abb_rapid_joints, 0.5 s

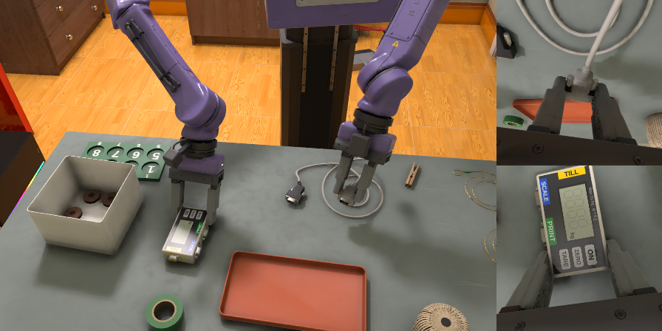R joints 111 55 44 101 49 55 61, 593 -345 24, 48 -14 -87, -28 -96 0, 60. L joints 126 -11 28 84 -34 -19 26, 596 -46 70, 41 -28 -87, 57 82 0, 32. Torso joints 729. Camera 1180 -227 718, -72 -1 -70, 4 100 -5
T_ROB_R: MoveAbsJ [110.9,55.4,43.8,100.7,48.8,55.0,60.7], vmax, fine, tool0;
T_ROB_R: g_MoveTo 59.5;
T_ROB_L: MoveAbsJ [125.7,-10.8,28.4,83.9,-33.8,-19.3,26.0], vmax, fine, tool0;
T_ROB_L: g_MoveTo 31.9;
Set_torso [729.1];

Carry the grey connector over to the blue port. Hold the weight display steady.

T_ROB_R: MoveAbsJ [117.6,69.1,38.1,109.4,64.0,40.3,19.3], vmax, fine, tool0;
T_ROB_R: g_MoveTo 49.5;
T_ROB_L: MoveAbsJ [115.7,-16.5,41.2,72.8,-36.8,-27.0,15.1], vmax, fine, tool0;
T_ROB_L: g_MoveTo 22.4;
